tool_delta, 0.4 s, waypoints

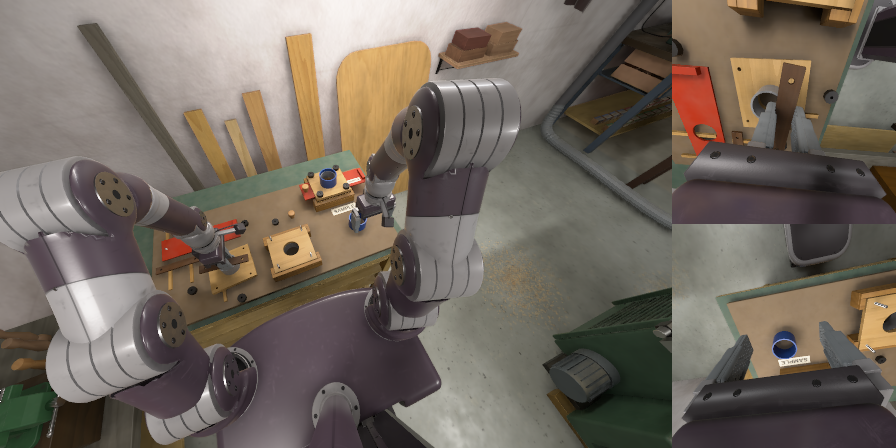R 107 581 377, 0 100 0, -93 0 -37, 94. L -341 651 277, -1 100 0, 30 0 -96, 25. Base. Camera 1612, 0 84 54, 100 0 0

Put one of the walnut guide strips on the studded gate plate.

R500500500500500500500 L662532480499502492476 B500500500
